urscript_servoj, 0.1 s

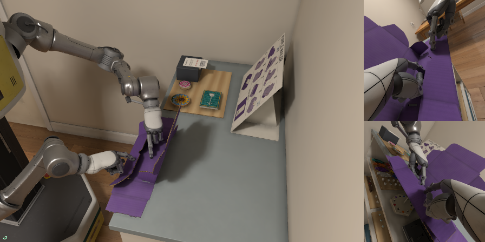R joints 12 18 -26 128 23 -73 5, 553 -87 820, 24 19 -95, 75 59 30, 0, tips 27 86 102, 31 119 131, 6 44 70, -10 41 64. L joints 39 40 -43 106 64 -58 -10, 630 85 801, 6 -13 -99, -42 89 -15, 0, tips 27 -84 103, 31 -119 131, 6 -44 69, -10 -40 64. Torso joints 663. Base. Camera 930 -694 1689, -17 72 -68, 98 22 -1
servoj([0.2156, 0.3178, -0.4528, 2.2300, 0.3934, -1.2725, 0.0957]) # right
rq_move(255) # right
set_thumb([0.027, 0.086, 0.102]) # right
set_index([0.031, 0.119, 0.131]) # right
set_middle([0.006, 0.044, 0.070]) # right
set_ring([-0.010, 0.041, 0.064]) # right
servoj([0.6841, 0.6935, -0.7535, 1.8500, 1.1186, -1.0056, -0.1678]) # left
rq_move(255) # left
set_thumb([0.027, -0.084, 0.103]) # left
set_index([0.031, -0.119, 0.131]) # left
set_middle([0.006, -0.044, 0.069]) # left
set_ring([-0.010, -0.040, 0.064]) # left
set_torso([0.663])
set_base([0.000, 0.000, 0.0000])

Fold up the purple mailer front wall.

servoj([0.2149, 0.3004, -0.4728, 2.2249, 0.3329, -1.3266, 0.1327]) # right
set_thumb([0.027, 0.085, 0.103]) # right
set_index([0.022, 0.097, 0.136]) # right
set_middle([0.006, 0.044, 0.069]) # right
set_ring([-0.010, 0.041, 0.063]) # right
servoj([0.6967, 0.6880, -0.7754, 1.8364, 1.1142, -1.0308, -0.1716]) # left
set_index([0.033, -0.100, 0.136]) # left
set_torso([0.662])
set_base([0.000, 0.000, 0.0001])
